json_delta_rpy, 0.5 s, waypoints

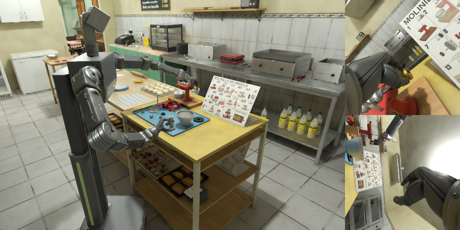R 467 -91 179, 94 26 -21, -5 72 69, 21, tips 12 16 105, 12 62 105, 6 36 62, -8 34 55, -18 33 50. L 651 593 169, 27 20 -94, -74 -59 -34, 9, tips 12 -25 104, 13 -54 105, 5 -38 53, -9 -36 47, -18 -35 43. Base. Camera 491 -1223 765, -2 91 -42, 100 1 -3

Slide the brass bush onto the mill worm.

{"right": {"position": {"x": -0.1, "y": -0.2, "z": 0.0}, "thumb": {"thumb_x": 0.1, "thumb_y": -0.1, "thumb_z": 0.0}, "index": {"index_x": 0.0, "index_y": -0.3, "index_z": 0.0}, "middle": {"middle_x": 0.0, "middle_y": 0.0, "middle_z": 0.1}, "ring": {"ring_x": 0.0, "ring_y": 0.0, "ring_z": 0.1}, "little": {"little_x": 0.1, "little_y": 0.1, "little_z": -0.3}}, "left": {"position": {"x": -10.0, "y": 11.2, "z": 0.2}, "grip": 0.00, "thumb": {"thumb_x": 3.0, "thumb_y": -25.6, "thumb_z": -10.1}, "index": {"index_x": 4.8, "index_y": 23.8, "index_z": -10.4}, "middle": {"middle_x": 0.0, "middle_y": -0.1, "middle_z": 0.0}, "ring": {"ring_x": 0.3, "ring_y": 0.2, "ring_z": -0.2}, "little": {"little_x": 0.3, "little_y": 0.0, "little_z": 0.0}}}
